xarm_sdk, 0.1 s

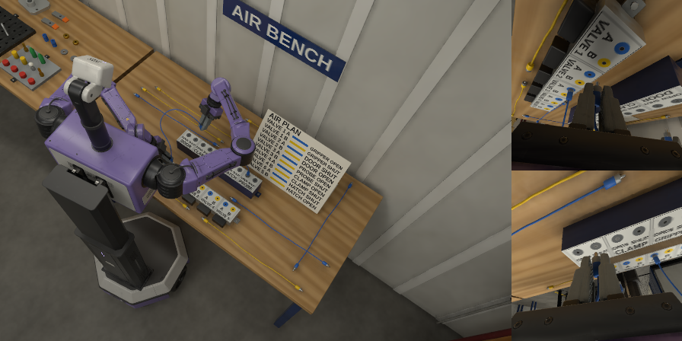R 471 -145 143, -46 16 -87, -38 -93 3, 13. L 260 -94 112, 18 -50 -85, 95 32 2, 13. Base. Camera -434 -659 1657, 47 12 -87, 43 -90 11
right.set_servo_cartesian([470.6, -145.1, 143.2, 178.2, 29.2, -23.0])
right.set_gripper_position(115)
left.set_servo_cartesian([260.3, -93.7, 112.3, 178.6, 31.9, 107.7])
left.set_gripper_position(114)
base.move(0.0, 0.0, 0.0)

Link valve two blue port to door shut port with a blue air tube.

right.set_servo_cartesian([449.7, -135.2, 119.6, 180.1, 33.4, -20.0])
right.set_gripper_position(0)
left.set_servo_cartesian([258.2, -125.1, 87.7, 180.0, 35.7, 109.9])
left.set_gripper_position(0)
